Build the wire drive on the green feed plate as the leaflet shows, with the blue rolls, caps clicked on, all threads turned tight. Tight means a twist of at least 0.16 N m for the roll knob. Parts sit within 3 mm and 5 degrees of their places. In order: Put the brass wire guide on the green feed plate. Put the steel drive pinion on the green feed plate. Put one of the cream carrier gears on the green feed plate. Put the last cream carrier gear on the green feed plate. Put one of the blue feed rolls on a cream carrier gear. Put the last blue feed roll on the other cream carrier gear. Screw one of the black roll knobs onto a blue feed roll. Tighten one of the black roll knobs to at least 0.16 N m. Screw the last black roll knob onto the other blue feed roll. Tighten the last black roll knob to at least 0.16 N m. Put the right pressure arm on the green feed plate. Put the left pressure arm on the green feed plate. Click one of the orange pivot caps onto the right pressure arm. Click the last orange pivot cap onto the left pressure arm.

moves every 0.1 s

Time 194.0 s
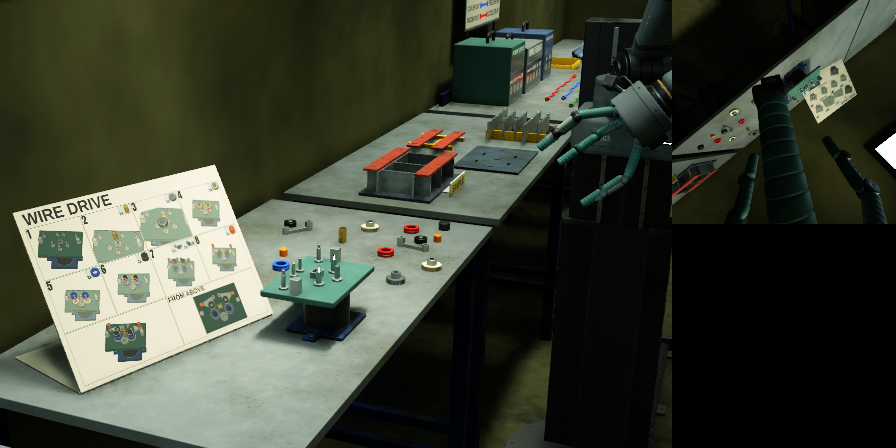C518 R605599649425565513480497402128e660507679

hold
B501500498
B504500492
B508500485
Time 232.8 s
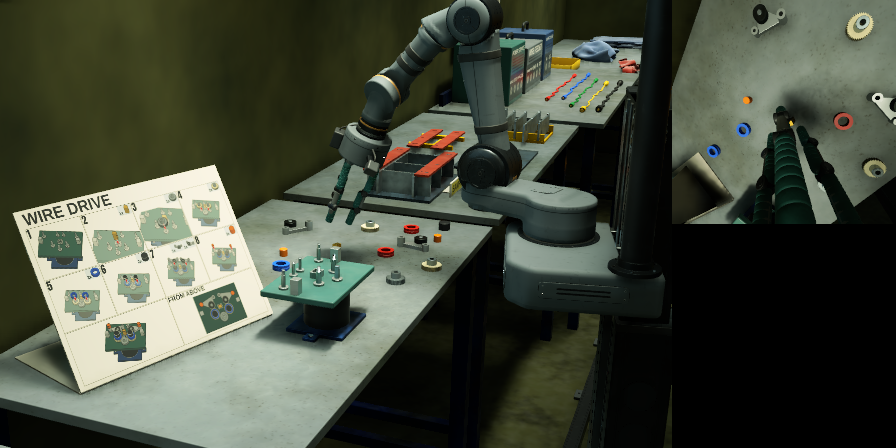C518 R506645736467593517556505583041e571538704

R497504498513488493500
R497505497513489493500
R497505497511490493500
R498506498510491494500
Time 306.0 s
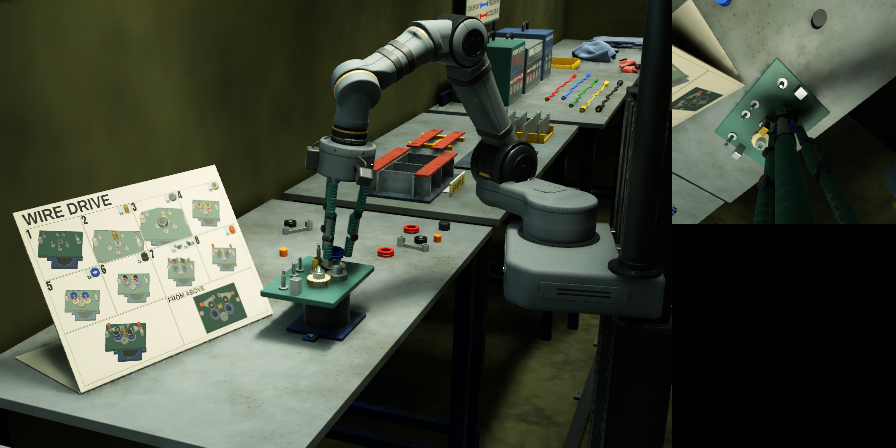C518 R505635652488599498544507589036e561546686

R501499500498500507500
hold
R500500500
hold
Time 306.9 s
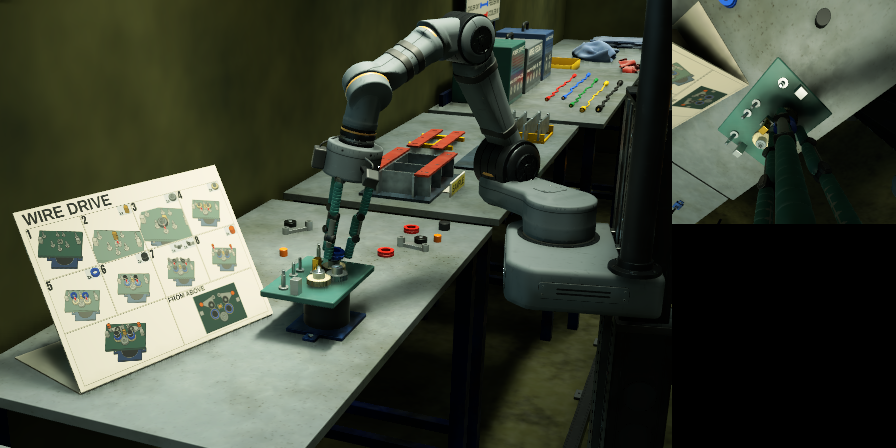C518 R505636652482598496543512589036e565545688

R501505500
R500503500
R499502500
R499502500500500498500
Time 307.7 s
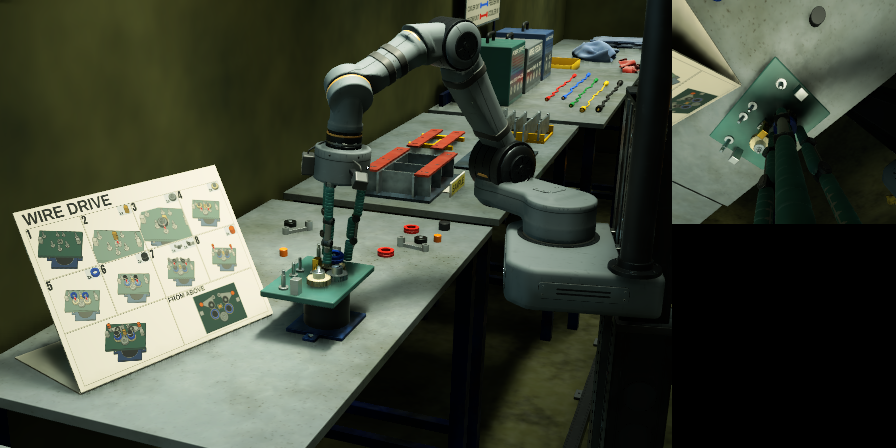C518 R505637652492600498544505589036e558547685

R498502499501500493500
R499504499500500495500
R500505500
R500504500
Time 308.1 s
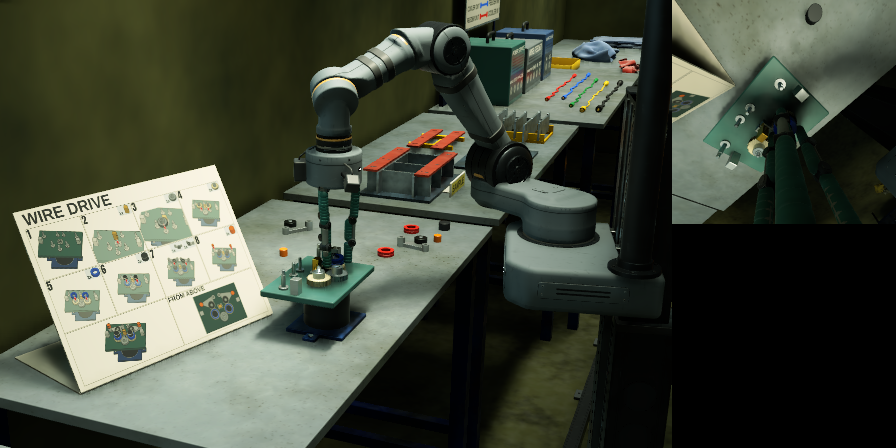C518 R505639652500600499545501590036e553549683

R500503500
R500503499
hold
hold
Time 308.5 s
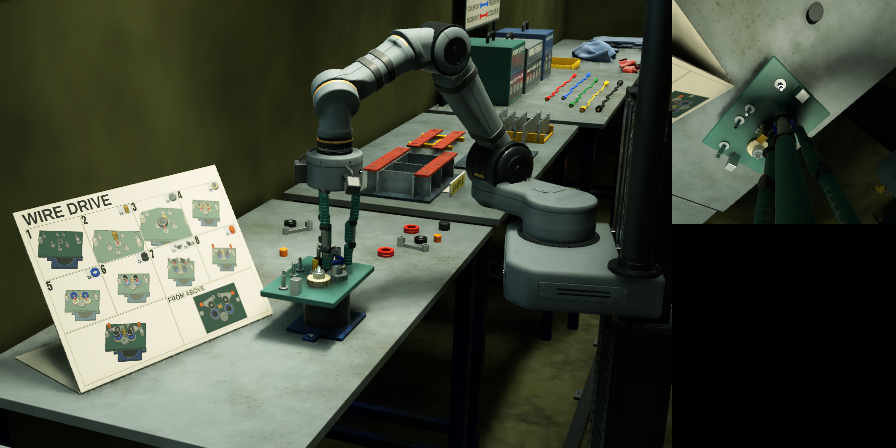C518 R505640652499600499545501590036e553549683

R500501500501500500510
R500501500500500500508
hold
hold
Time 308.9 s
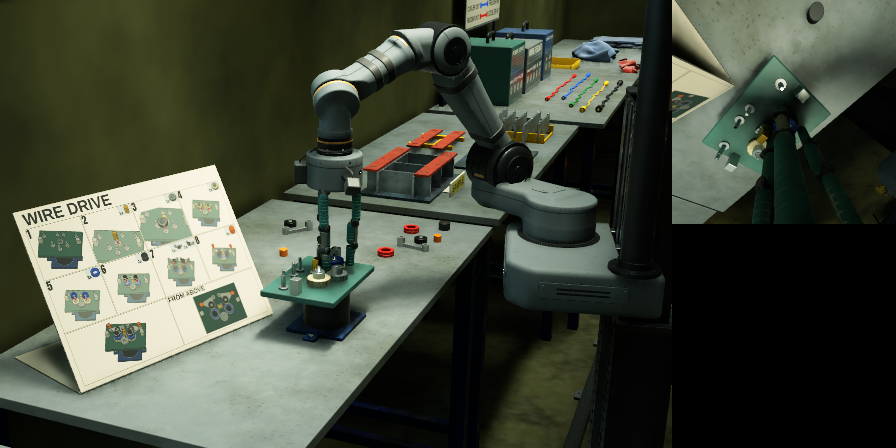C518 R505640652499600499545501590044e553550683

R500498500
R500490500
R500482500500499501514
R497476504500498505500
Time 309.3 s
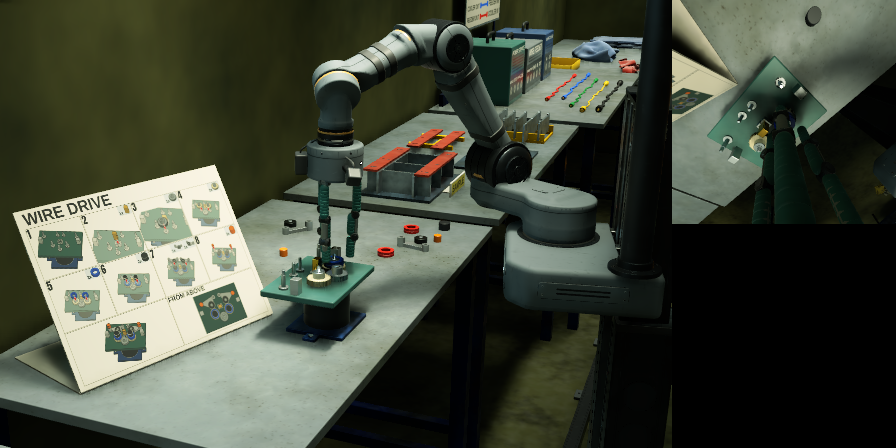C518 R505636652499600499544502590044e554548683

R493476509499497511500
R487481517499494514500
R481488524500492515500
R475495527502490514500
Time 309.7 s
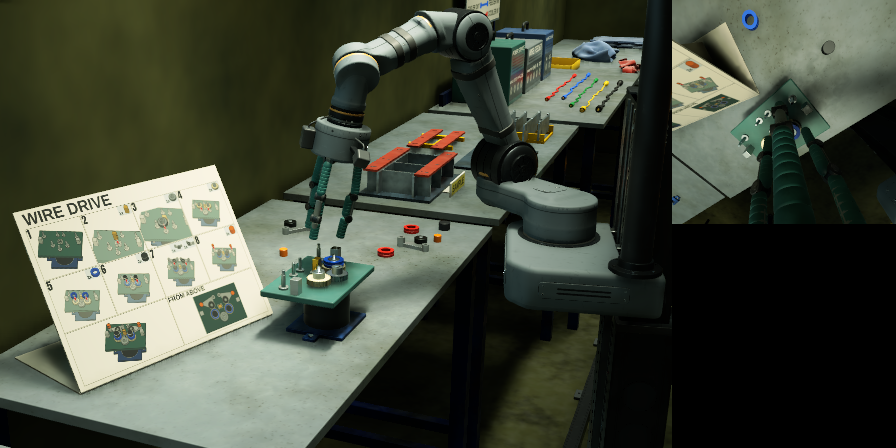C518 R498628660477597497534510594058e563544690

R473500528504489513500
R472503529505487512500
R471506530507486510500
R469509531508486506500
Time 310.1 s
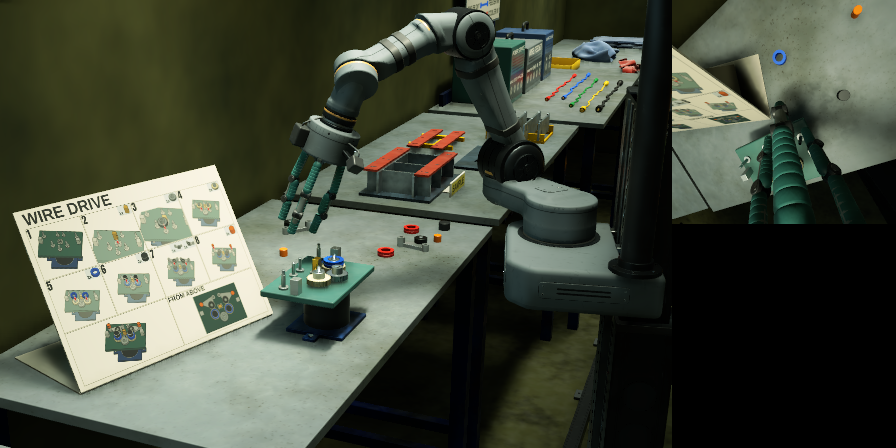C518 R487629671463593499516507598058e565544695

R467512530509485503500
R465515529508485500500
R465517529507485496500
R466519527505486491500
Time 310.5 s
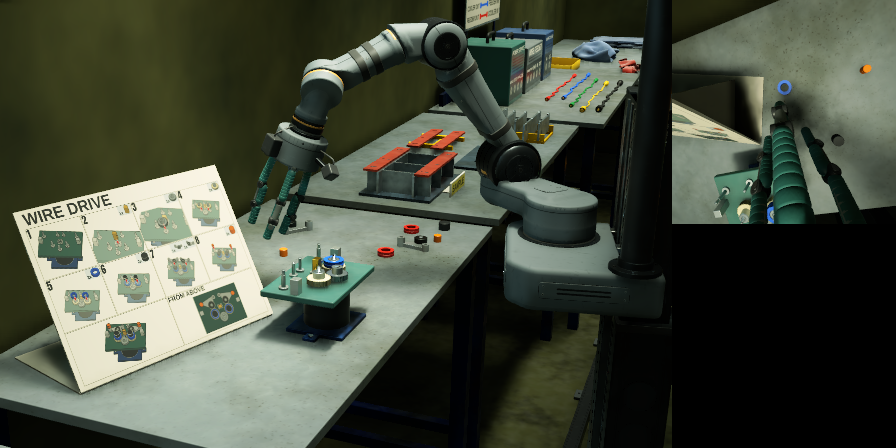C518 R473635684464593502493496600058e554549697

R467522523503487488500
R469524518501489487500
R473525513499492486500
R479525507499495488500
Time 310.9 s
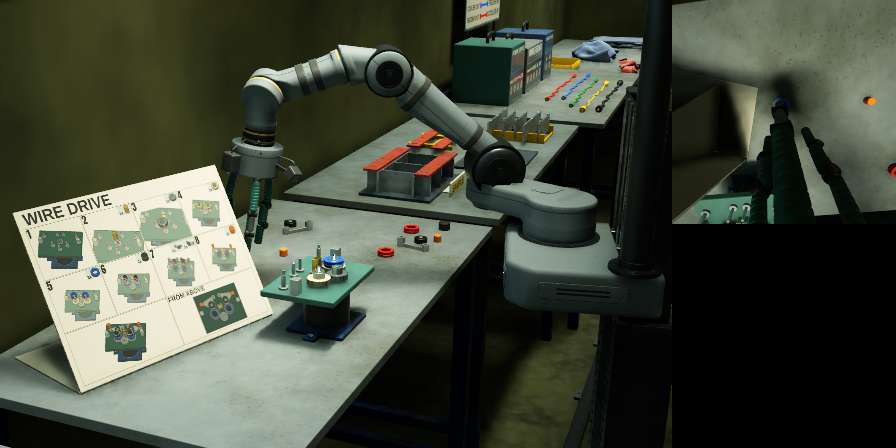C518 R458646692486599497475499597058e530562698

R483524503499497491500
R489521500
R495518499
R498512500
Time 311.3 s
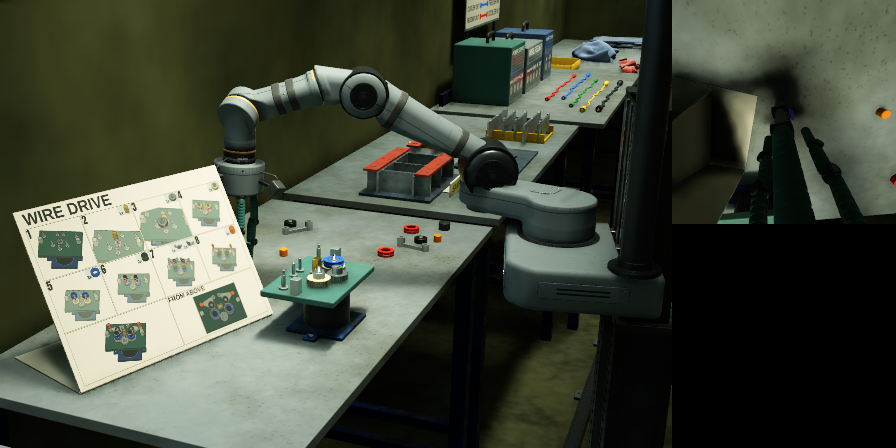C518 R455655692492600497473501596058e518572696

R499506501500500501500
hold
R500501500
hold
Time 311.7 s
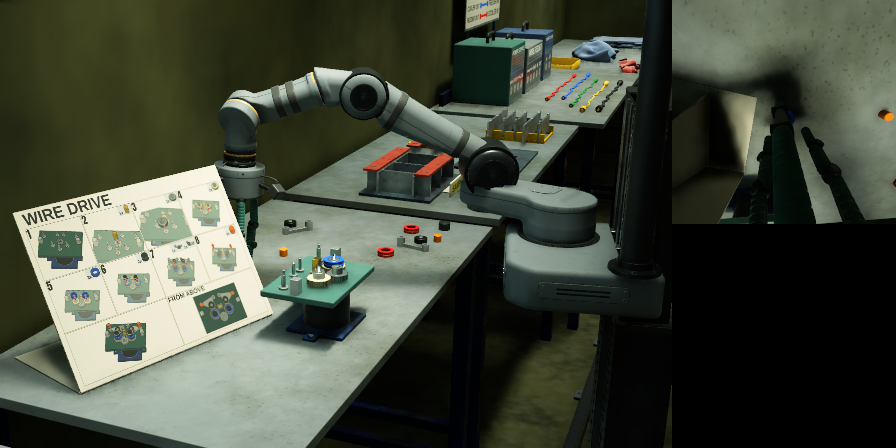C518 R454656693492600497473501596058e518573697

hold
hold
R501506500500500500496
R502513500500500500492
R501517501e499509503
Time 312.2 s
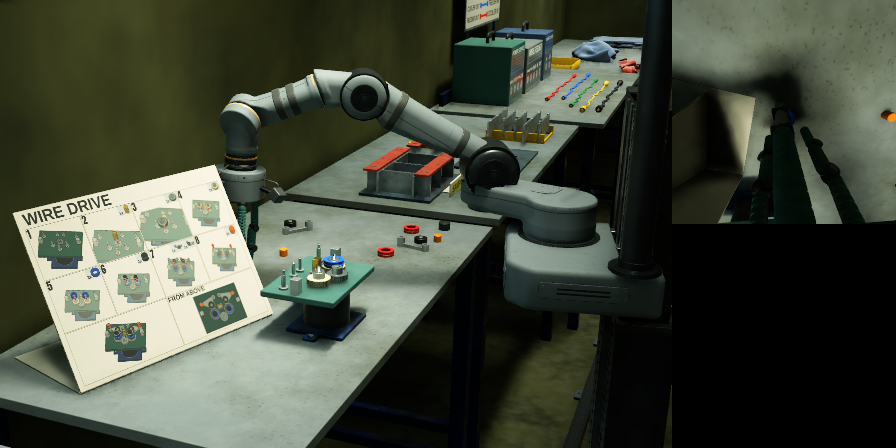C518 R455659693492600497473501596052e518573697

R500516500500500500493e499509502
R500512500e499506501
R501509499e499505501
R500504500
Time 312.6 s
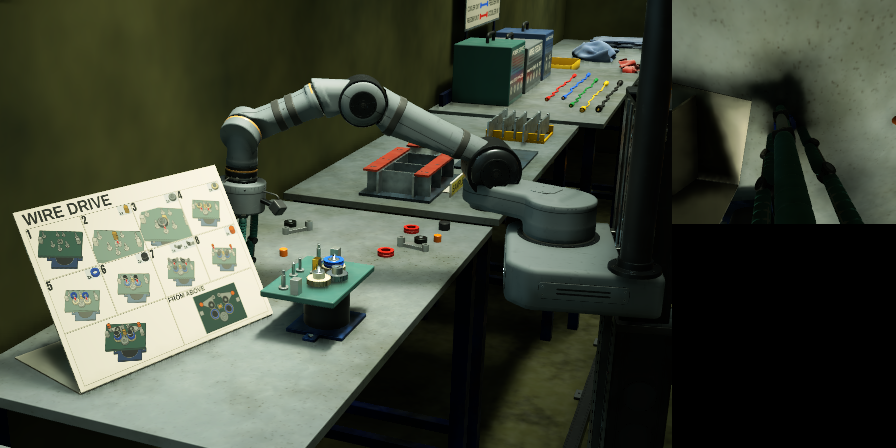C518 R455665693492600497473501596045e518577697

hold
hold
R500500500500500500483
hold
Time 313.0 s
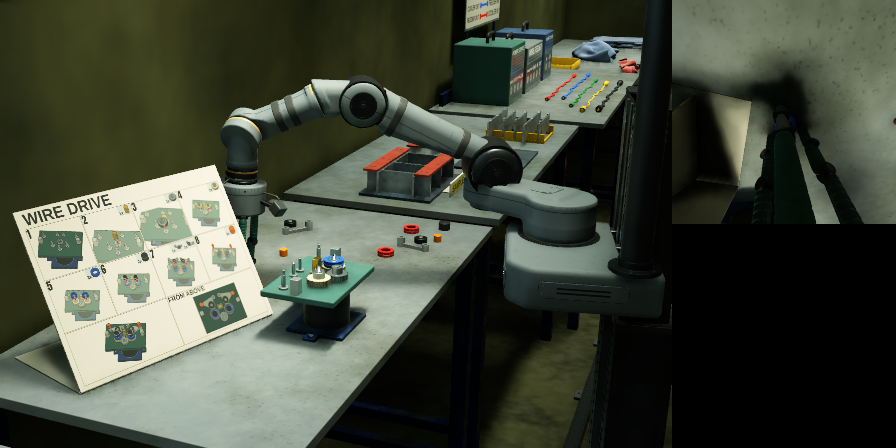C518 R455665693492600497473501596044e518577698

hold
hold
hold
hold
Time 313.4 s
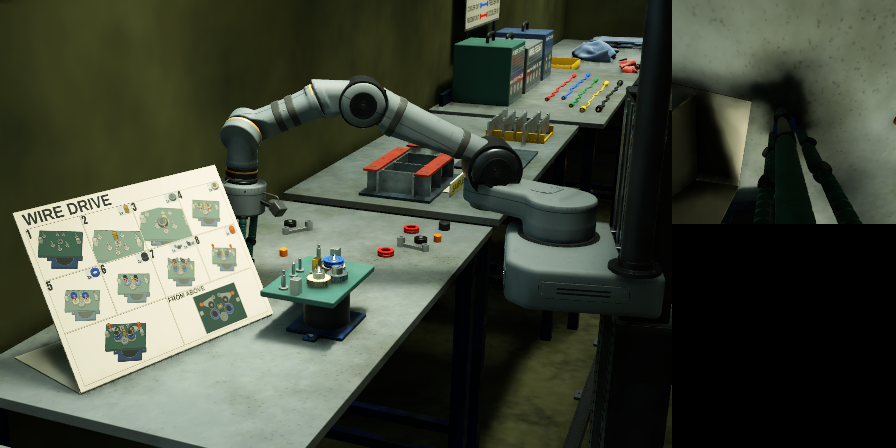C518 R455665693492600497473501596036e518577698

hold
hold
R500493500500500502500
R501484500501499505500
R503472499502499510500
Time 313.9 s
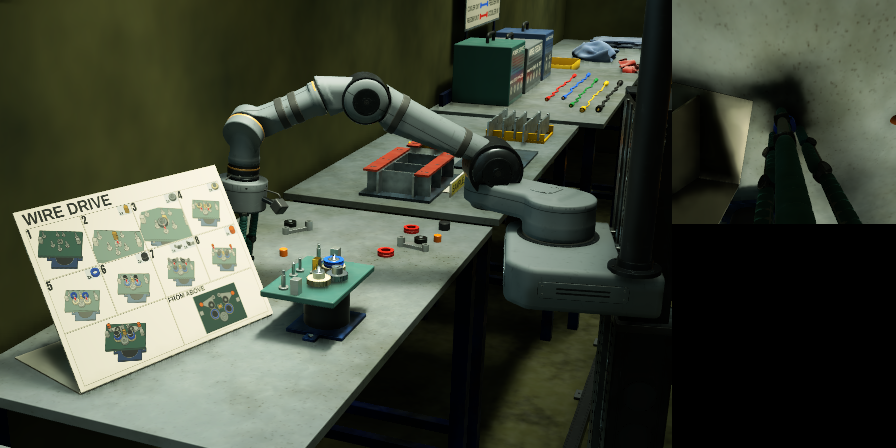C518 R455663693490599497473500596036e521574698

R505463496503498513500
R509455491503496515500
R511452487503495515500
R515452483503495513500
